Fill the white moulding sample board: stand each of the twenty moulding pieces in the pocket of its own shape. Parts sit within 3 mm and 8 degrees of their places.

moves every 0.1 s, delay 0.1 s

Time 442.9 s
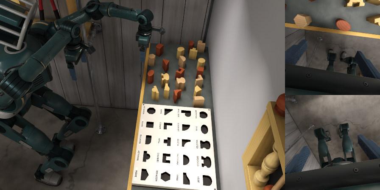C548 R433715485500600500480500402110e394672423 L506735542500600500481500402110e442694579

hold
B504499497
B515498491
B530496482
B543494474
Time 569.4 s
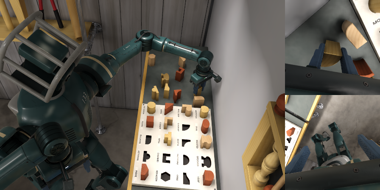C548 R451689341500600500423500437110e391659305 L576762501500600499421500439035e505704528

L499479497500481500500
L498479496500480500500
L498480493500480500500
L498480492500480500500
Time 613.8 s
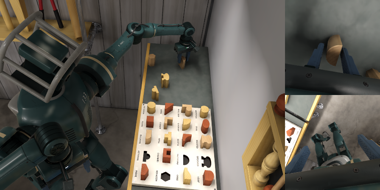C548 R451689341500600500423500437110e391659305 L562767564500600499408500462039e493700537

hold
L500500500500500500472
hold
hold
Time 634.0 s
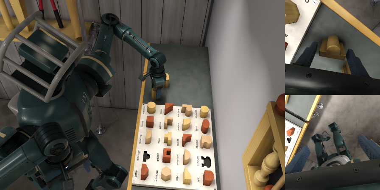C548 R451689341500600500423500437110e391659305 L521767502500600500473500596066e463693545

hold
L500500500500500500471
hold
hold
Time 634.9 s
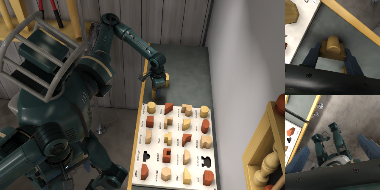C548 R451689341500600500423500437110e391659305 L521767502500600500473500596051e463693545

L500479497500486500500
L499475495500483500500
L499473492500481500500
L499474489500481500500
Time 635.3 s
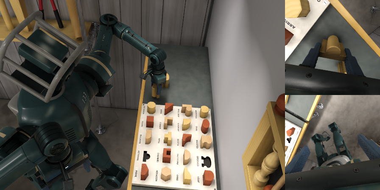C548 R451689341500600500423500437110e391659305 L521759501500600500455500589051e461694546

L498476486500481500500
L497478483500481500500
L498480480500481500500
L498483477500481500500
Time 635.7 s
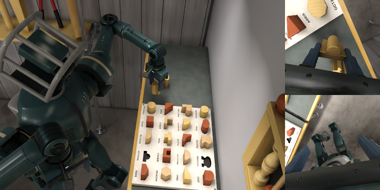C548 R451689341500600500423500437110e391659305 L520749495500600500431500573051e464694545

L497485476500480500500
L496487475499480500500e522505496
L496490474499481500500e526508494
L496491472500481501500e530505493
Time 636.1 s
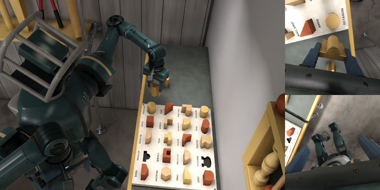C548 R451689341500600500423500437110e391659305 L518742485501600500413500550051e473695544

L496493472500481501500e531504491
L496495472500480500500
L497496472500480500500
L496497471500480500500
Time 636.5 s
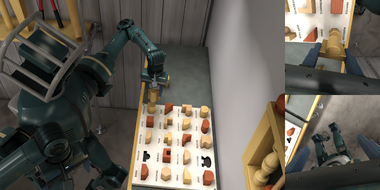C548 R451689341500600500423500437110e391660305 L517739473500600500403500524051e486697540

L496497471500480500500
L495498472499480500500
L496499472499481500500
L496500472500481500500
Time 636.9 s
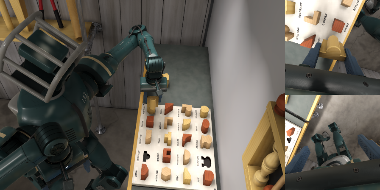C548 R451689341500600500423500437110e391659305 L515737461500600500400500494051e500700532

L496500471500480500500
L496501471500480500500
L496502471499481500500
L496502472499481500500e522501473
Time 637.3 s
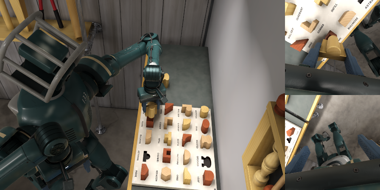C548 R451689341500600500423500437110e391659305 L513737448501600501406501466051e514704520

L496503472500480500500
L496503472500480500500
L496505472500480500500
L496506472499480500500
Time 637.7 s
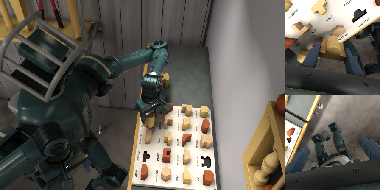C548 R451689341500600500423500437110e391659305 L511739436501600501419501441051e523705507

L496507473499481500500
L496509473500481500500
L496511474500481500500
L496513475499481500500
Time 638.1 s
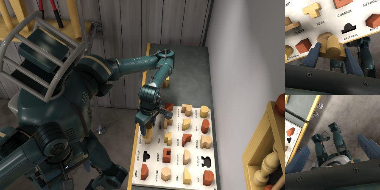C548 R451689341500600500423500437110e391659305 L509742424501600501440501420051e529707494

L496516477499480500500
L497519480500480500500
L498521484500481500500
L498523488500483500500e501509491
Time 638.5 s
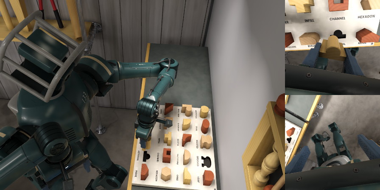C548 R451689341500600500423500437110e391659305 L508749414501600500466501406051e532710483

L499521493499485500500
L499517497499488500500
L500511499500492500500
hold
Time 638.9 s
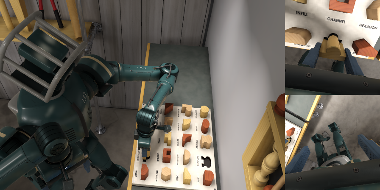C548 R451689341500600500423500437110e391659305 L507758411501600500488500401051e532714481

hold
hold
L500501501
L500503500
L500505500
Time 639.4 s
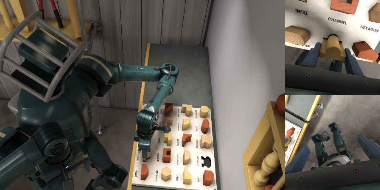C548 R451689341500600500423500437110e391659305 L507759411501600500491500400051e531715481

L500505500
L500505500
L500505500
L500506500
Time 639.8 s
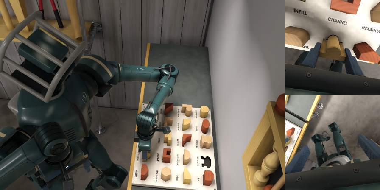C548 R451689341500600500423500437110e391659305 L507761411501600500491500400051e531716481

L500506500
L500506500
L500505500
L500505500500500500511
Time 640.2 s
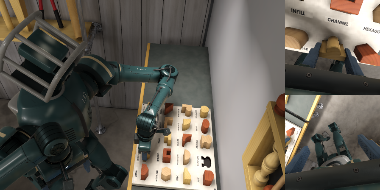C548 R451689341500600500423500437110e391659305 L507764411501600500491500400051e531717481

L500504500
hold
hold
hold
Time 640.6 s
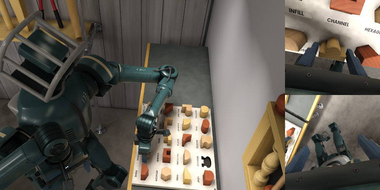C548 R451689341500600500423500437110e391659305 L507765411501600500491500400062e531718481

hold
L500484500
L500468501
L502461509
L504463520
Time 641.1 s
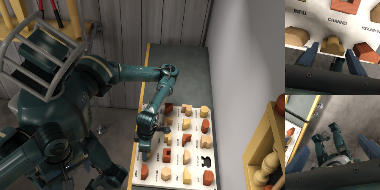C548 R451689341500600500423500437110e391659305 L507759411501600500491500400062e531715481

L508477536500499500500
L510492550500498500503
L510500556500498500500
L511500556500498500500
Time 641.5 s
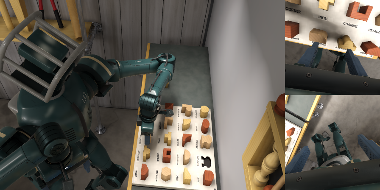C548 R451689341500600500423500437110e391659305 L510748425501600500492500400064e528710496

L511500555501498500500
L511500556501498500500
L511501556500498501500
L511500557500498500500
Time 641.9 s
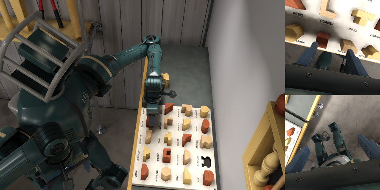C548 R451689341500600500423500437110e391659305 L515748449501600500495500400065e511705523

L511500556501498500500e443483536
L511500556501498500500
L511500556500498500500
L511500556501498500500
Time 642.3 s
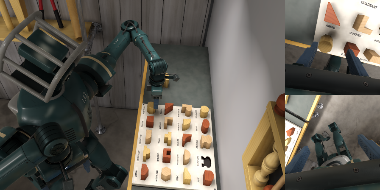C548 R451689341499600500423500437110e391659305 L520749473500600499498499400065e485697540

L511501557501498500500e458492509
L511502556501498500500e464494506
L511503556e471495503
L511505555500498500500e476495502
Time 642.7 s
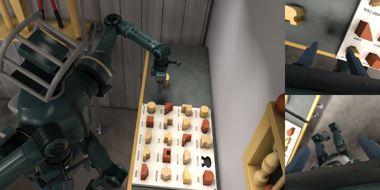C548 R451689341500600500423500437110e391659305 L525749498500600499501499400065e466693545

L511507552e484498501
L510510548501498499500e491499500
L507513535e496501500
L503514521501499500500
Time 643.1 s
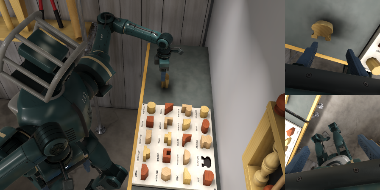C548 R451689341500600500423500437110e391659305 L529752520500600499504499400065e459692546

L501509509
hold
hold
hold
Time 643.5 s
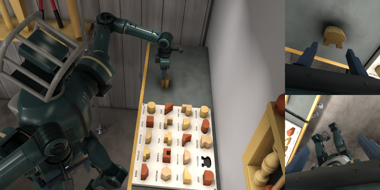C548 R451689341500600500423500437110e391659305 L530756526500600499505499400065e458692546

hold
L501508500
L500516500
L500522500
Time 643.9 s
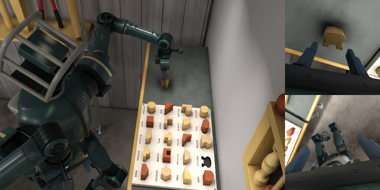C548 R451689341500600500423500437110e391659305 L530758526500600500505500400065e459692546

L500523500
L500518500
L500511500
hold
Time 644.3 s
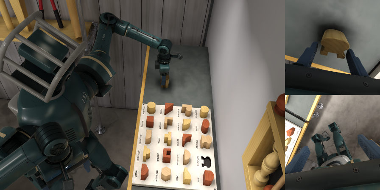C548 R451689341500600500423500437110e391659305 L531767526500600500505500400065e461692545

L500501500
hold
L500500500500500500472
hold
hold
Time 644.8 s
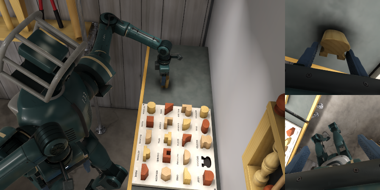C548 R451689341500600500423500437110e391659305 L530767526500600500505500400059e461692545

hold
hold
hold
L500493498
L501480496500501500500
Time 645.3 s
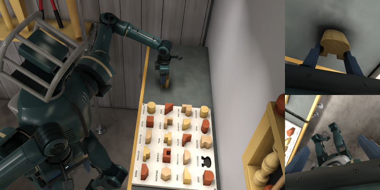C548 R451689341500600500423500437110e391659305 L530767526500600500505500400050e461692545

L504468489e501502500
L508462477500501500500
L512464465500501500500
L514471458500502500500
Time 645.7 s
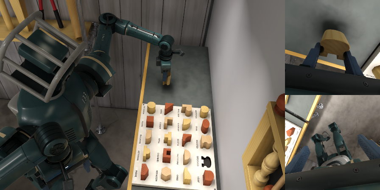C548 R451689341500600500423500437110e391659305 L532755521500600500504500400050e462692545

L515479453
L517485450500502500500
L517491448
L517494448499501500500
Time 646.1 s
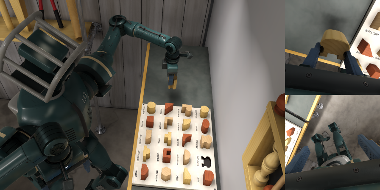C548 R451689341500600500423500437110e391659305 L538745501500600500501500400050e477695543

L517496448499502500500
L517498449
L517500449500501500500
L517500448500501500500
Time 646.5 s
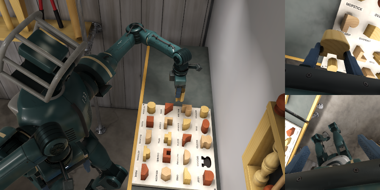C548 R451689341500600500423500437110e391659305 L546743478500600500499500400050e497700534

L517500448500502500500e541511465
L518500448500502499500e538507461
L518499448499502499500
L517500448
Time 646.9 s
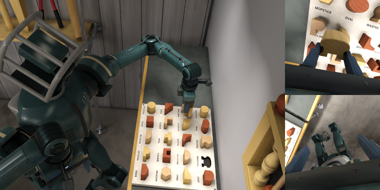C548 R451689341500600500423500437110e391659305 L553743456500600500496500400050e515705518

L517500448500501500500
L517500448500502500500
L517500448
L517500448500502499500
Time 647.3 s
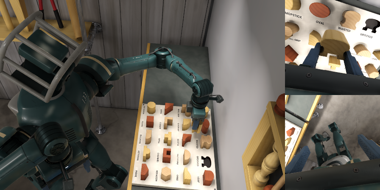C548 R451689341500600500423500437110e391659305 L560743433499600500494500400050e528707498

L517503449
L517508450499502499500
L514518460
L508531478e501508480
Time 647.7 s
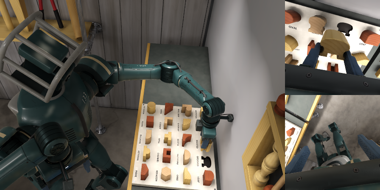C548 R451689341500600500423500437110e391659305 L567744411499600500492500400050e533708475

L503535493
L501526499
L500516500500501500500
hold
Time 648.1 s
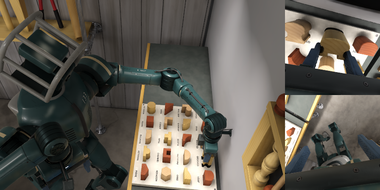C548 R451689342500600500423500437110e391659305 L569757405500600500491500400050e533712470

hold
hold
L500501500
L499503500
L499505500
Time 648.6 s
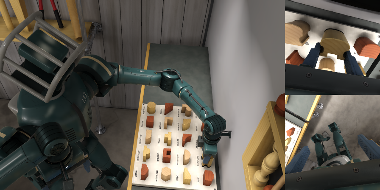C548 R451689341500600500423500437110e391659305 L569758405500600500491500400050e533712470

L500505501
L500505501
L500505500
L500506500
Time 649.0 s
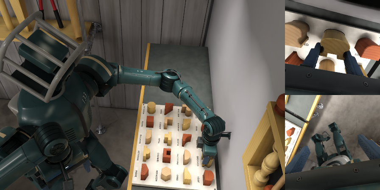C548 R451689341500600500423500437110e391659305 L569761405500600500491500400050e533714470

L500506500
L500506500
L500506500
L499505500500499500511
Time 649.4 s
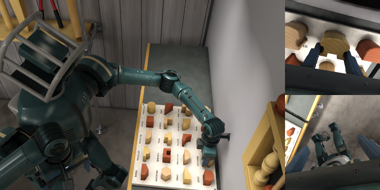C548 R451689341500600500423500437110e391659305 L569763405500600500491500400050e532715470

L499503500
L500501500
hold
hold
